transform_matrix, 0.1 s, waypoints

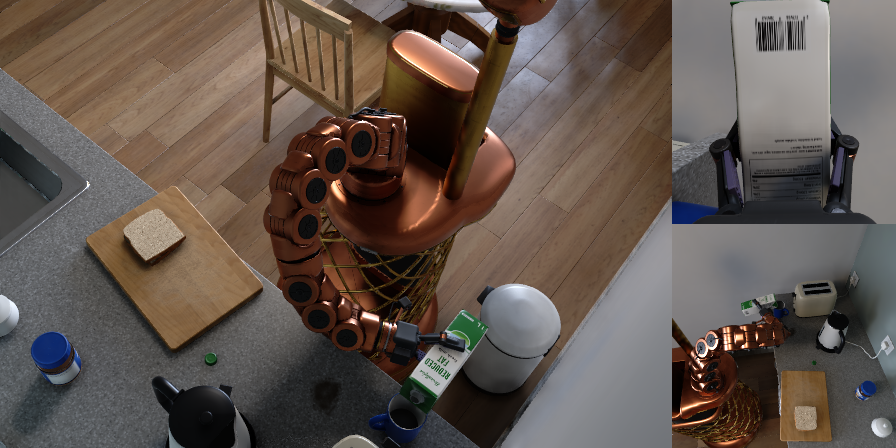R 350 443 115, -45 89 -9, -22 -1 98, 67. Camera 1008 565 1524, -44 -30 -84, -64 77 6
matrix: -0.868 -0.216 -0.447 0.350 -0.456 -0.009 0.890 0.443 -0.196 0.976 -0.091 0.115; gripper: 0.067

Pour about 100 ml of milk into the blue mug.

matrix: -0.883 -0.121 -0.454 0.346 -0.456 -0.008 0.890 0.443 -0.112 0.993 -0.048 0.125; gripper: 0.043
